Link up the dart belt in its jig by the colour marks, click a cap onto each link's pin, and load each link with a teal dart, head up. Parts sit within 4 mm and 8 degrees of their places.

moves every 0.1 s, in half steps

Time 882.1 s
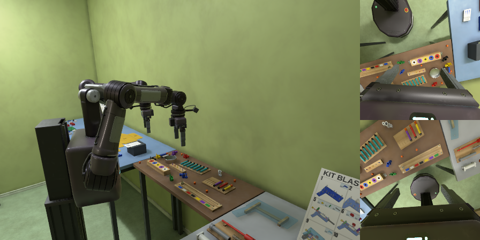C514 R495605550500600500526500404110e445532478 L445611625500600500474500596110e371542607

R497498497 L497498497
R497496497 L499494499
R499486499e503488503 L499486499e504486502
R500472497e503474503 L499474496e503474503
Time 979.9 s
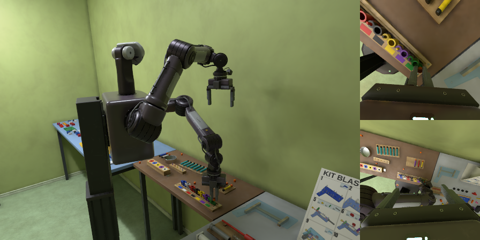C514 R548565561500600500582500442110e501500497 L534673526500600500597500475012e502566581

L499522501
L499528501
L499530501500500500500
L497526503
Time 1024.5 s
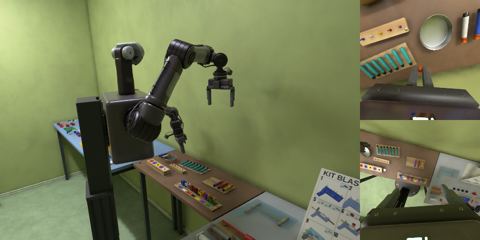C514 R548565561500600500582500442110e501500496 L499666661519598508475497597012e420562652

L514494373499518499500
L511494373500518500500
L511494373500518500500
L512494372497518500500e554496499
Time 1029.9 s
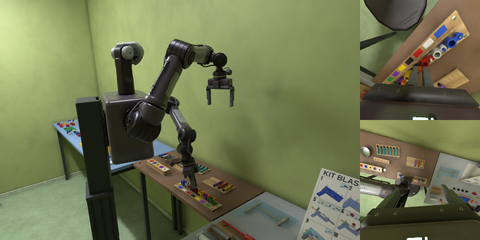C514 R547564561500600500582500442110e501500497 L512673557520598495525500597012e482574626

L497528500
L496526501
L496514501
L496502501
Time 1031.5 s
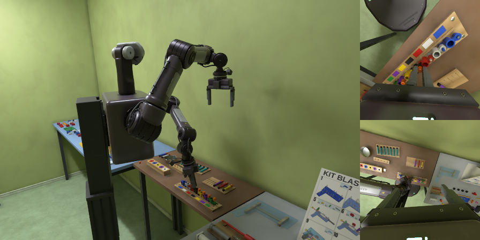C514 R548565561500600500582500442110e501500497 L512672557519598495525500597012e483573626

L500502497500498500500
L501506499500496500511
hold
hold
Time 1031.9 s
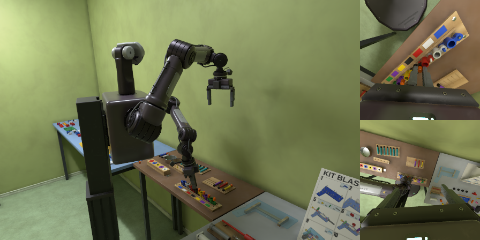C514 R548565561500600500582500442110e501500497 L512673557519598495523500597012e483573626

hold
hold
hold
L499498499500500500497
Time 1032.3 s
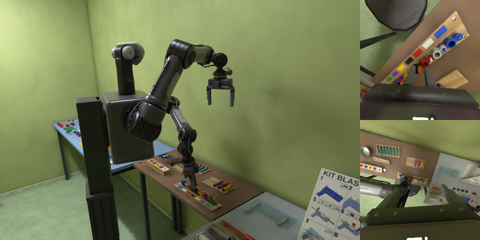C514 R548565561500600500582500442110e501500497 L512673557519598495523500597023e483573626

L496484501
L490472507500502500500
L469476534501506501500
L447486563503510503500
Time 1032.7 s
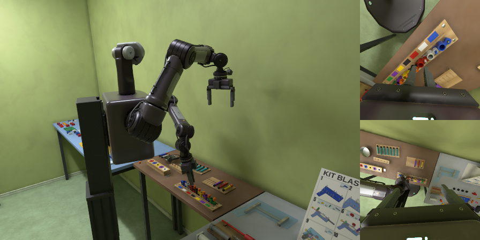C514 R548565561500600500582500442110e501500497 L507669563518598495526500596020e479571630

L430494584503512503500e419480569
L423498593501514504500e399476574
Re498502507 L420500593503514506500e384478569
L420498593503512506500e367482560
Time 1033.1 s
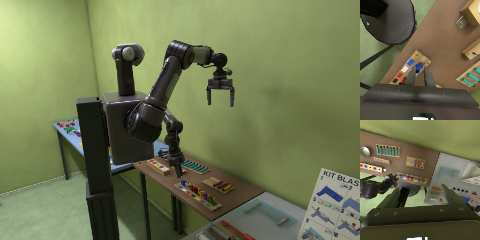C514 R548564562500600500582500442110e500500497 L491668583515599495536499593020e457566646

L421498592504512504500e348496545
L420502593504514504500
L420500596504514504500
L420500596504514504500
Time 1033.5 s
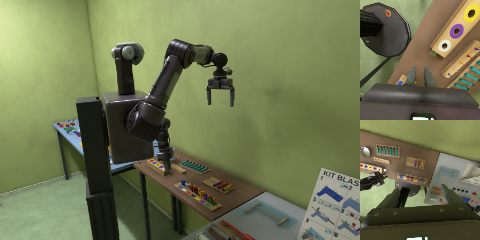C514 R548565561500600500582500442110e500500496 L473668604511599496545499589020e421565652

L420500596503514506500
L421498594503512506500
L421498594504512504500
L421500594504514504500
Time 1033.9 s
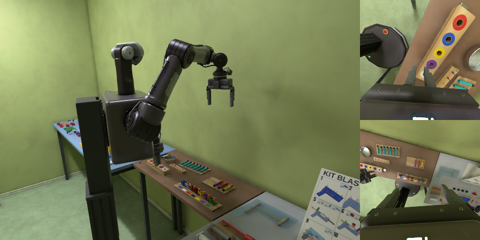C514 R548565561500600500582500442110e501500496 L458668623508600496553499585020e389563643

L418500594504514504500
L420498596504514504500
L421498594504514504500
L423500593503514506500
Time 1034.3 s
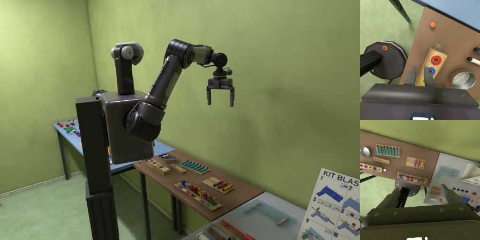C514 R548565561500600500582500442110e501500497 L438668646504600498563499578020e376559632

L423500593503512506500e481494482
L427500589504512504500
L439506570503512503500
L456514549503510503500
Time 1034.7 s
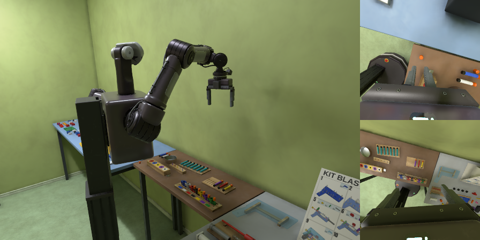C514 R548565561500600500582500442110e501500497 L423670664501600499569500572020e373557630

L476522525
L494526505
L500520500
L500512497
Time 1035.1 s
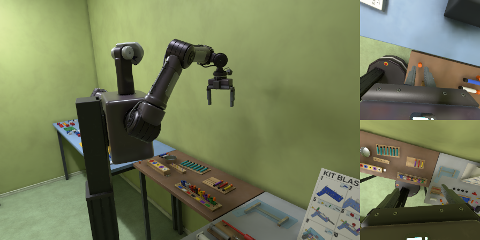C514 R548565561500600500582500442110e501500496 L421675666500600499570500571020e375557632

hold
L497502497
hold
hold
hold
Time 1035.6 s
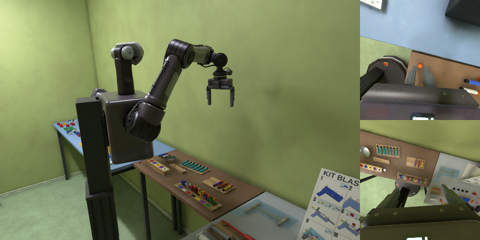C514 R548565561500600500582500442110e501500496 L421676666500600500570500571020e376557632

L500510497
L500524497
L499530499
L499528499500500500480e511512512
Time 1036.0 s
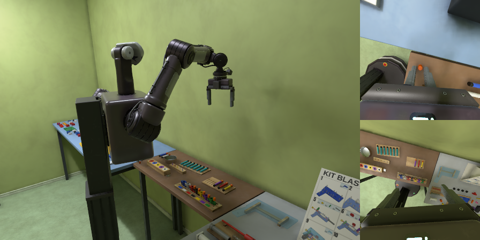C514 R548565561500600500582500442110e501500496 L421679666500600500570500571020e378558635

L497516497e510510507
Le503502503
hold
hold
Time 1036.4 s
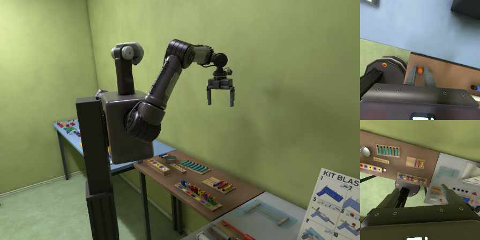C514 R548565561500600500582500442110e501500496 L421683666500600500570500571020e379559635

hold
hold
hold
L499496499
L499482499
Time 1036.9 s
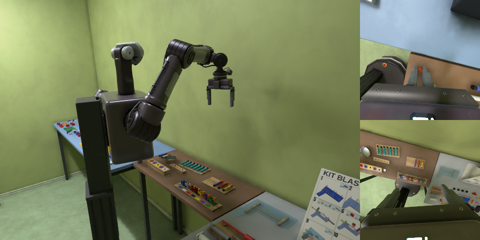C514 R548565561500600500582500442110e501500497 L421682666500600500570500571012e378559635

L500462497
L508438488
L517424474
L542442445e484494485
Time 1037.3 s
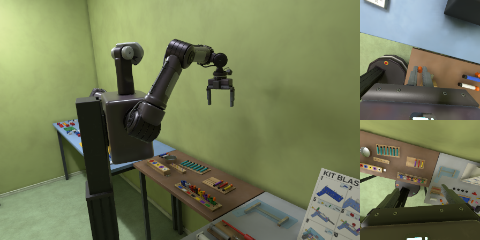C514 R548565561500600500582500442110e501500496 L422673665500600500570500571012e373556630

L566472418e505508506
L577488407e525510524
L577494404e537512534
L576496403e549518544
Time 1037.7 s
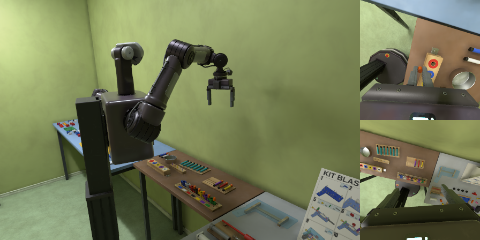C514 R548565561500600500582500442110e501500497 L437666648500600500570500571012e377558634

L576494403e562520549
L577494404
L577494404
L577494404500500500500
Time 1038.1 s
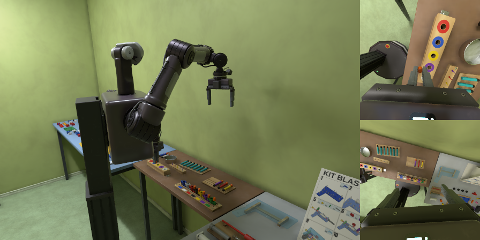C514 R548565561500600500582500442110e501500497 L456666624500600500570500571012e395562645

L578494401
L576494403
L576494403e664514512
L576494403
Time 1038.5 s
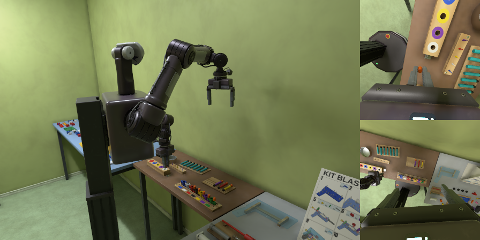C514 R548565561500600500582500442110e500500497 L474665603500600500570500571012e428566652

L577494404
L578494401
L578494401e643502439
L575494404e630488429
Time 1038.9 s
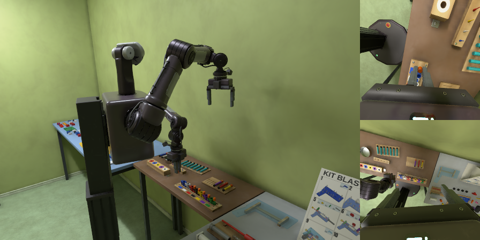C514 R548565561500600500582500442110e500500497 L492664583500600500570500571012e462569643

L572494407e616474420
L560494423e585480430
L546496441e555496447
L523512468e527510470
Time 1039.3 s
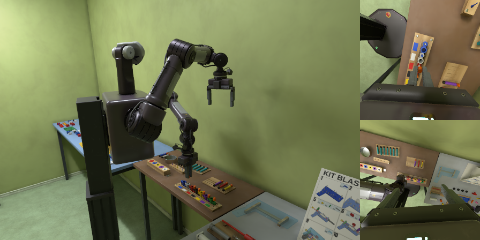C514 R548565561500600500582500442110e500499497 L505663567500600500570500571012e482565629

L505524490
L499524499
L499518499
L499508499
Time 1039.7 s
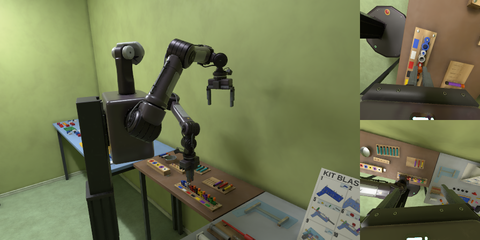C514 R548565561500600500582500442110e501499496 L506668565500600500570500571012e483568627

L499504499
hold
L499500499
hold
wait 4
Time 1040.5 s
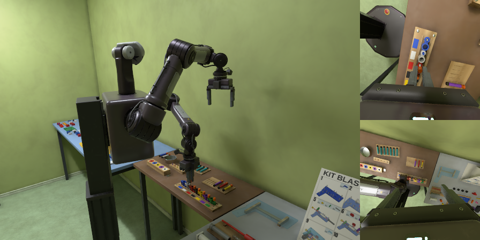C514 R548565561500600500582500442110e501499496 L506669565500600500570500571012e483568627

L497504500
L496510501499500499500
L496510501
L499506499
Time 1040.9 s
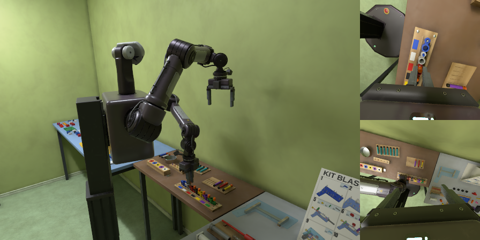C514 R548565561500600500582500442110e501499496 L506670565500600499570500571012e482570628

L500504497
L500504497
hold
L499502499
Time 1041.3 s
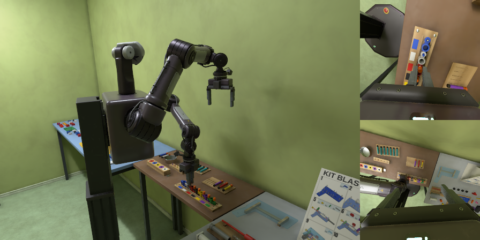C514 R548565561500600500582500442110e501499496 L506671565500600499570500571012e482570627

L499504499
L499506499
L499506499
L497506497
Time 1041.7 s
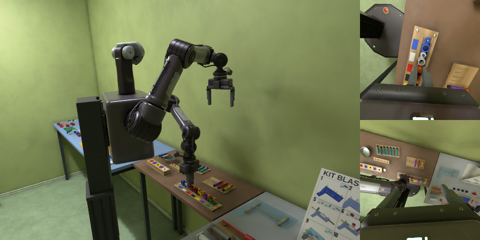C514 R548565561500600500582500442110e501499496 L506673565500600499570500571012e482571627

hold
hold
hold
L499508499
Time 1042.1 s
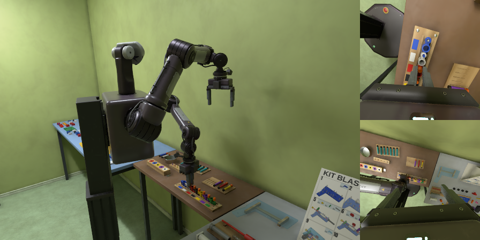C514 R548565561500600500582500442110e501499496 L506673565501600499570500571012e482571627

L499514499
L497522500
L497528500
L497528500
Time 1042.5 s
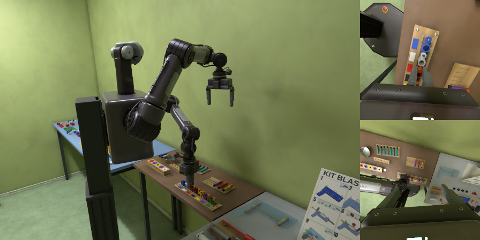C514 R547564561500600500582500442110e501499497 L506674565501600499570500571012e482572627

L496524501
L496514501
L496502501
L496500501
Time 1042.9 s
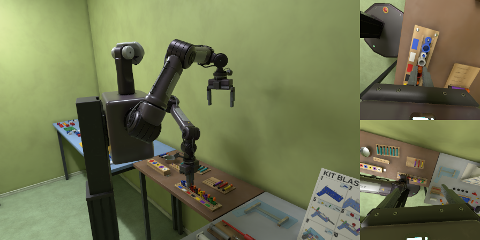C514 R548565561500600500582500442110e501500497 L506674565501600499570500571012e482572627

hold
L497500500
hold
hold
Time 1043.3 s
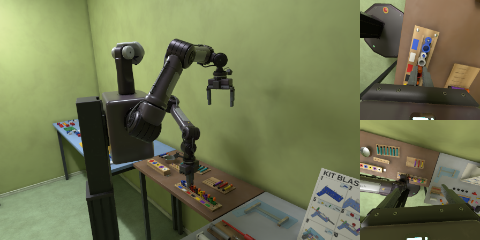C514 R548565561500600500582500442110e501499496 L506674565501600499570500571012e482572627

hold
L499496499
L499492499
L499492499
hold
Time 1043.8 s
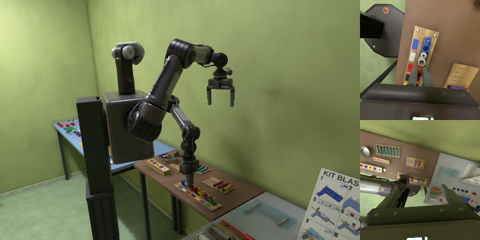C514 R548565561500600500582500442110e501499496 L506673565500600499570500571012e482571627

hold
hold
L499502499
L500506500500502500511
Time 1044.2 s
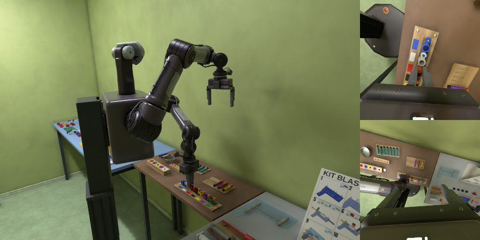C514 R548565561500600500582500442110e501499496 L506673565500600499570500571012e482571627

hold
L499502499
hold
L499496499
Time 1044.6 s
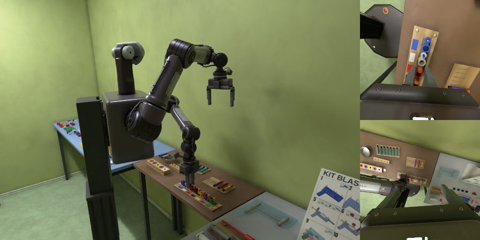C514 R548565561500600500582500442110e501499496 L506674565500600499571500571023e482572627

L499482501e503482500
L495470510e495476510
L483474540500502500500
L473484577
